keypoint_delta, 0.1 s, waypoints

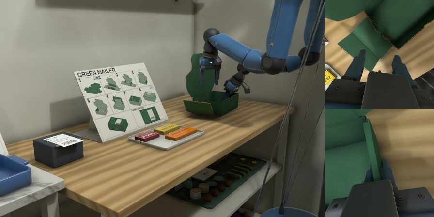R 344 408 1842, -41 87 27, 56 1 83, 14. L 221 259 1584, 0 98 21, 100 -2 9, 60. Base. Camera 1255, 0 24 97, 100 0 0

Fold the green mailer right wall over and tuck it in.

R502508501502497510492497496 L454506443501485543516505493 B500500500
